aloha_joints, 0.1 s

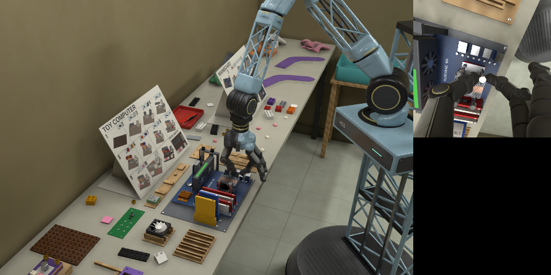R joints 42 40 34 127 -51 28 -120, 550 -120 68, -1 0 -100, -89 46 0, 10, tips 0 -17 176, 30 98 175, 0 16 178, -30 95 175. Torso joints 515. Camera 1098 1171 1015, -27 -82 -50, -95 30 1
[0.738, 0.701, 0.588, 2.216, -0.894, 0.484, -2.094, 0.07, 0.000, -0.017, 0.176, 0.030, 0.098, 0.175, 0.000, 0.016, 0.178, -0.030, 0.095, 0.175, 0.515]

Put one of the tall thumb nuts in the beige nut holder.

[0.753, 0.703, 0.604, 2.214, -0.887, 0.493, -2.124, 0.00, 0.000, -0.008, 0.172, 0.030, 0.098, 0.175, 0.000, 0.002, 0.172, -0.030, 0.095, 0.176, 0.515]
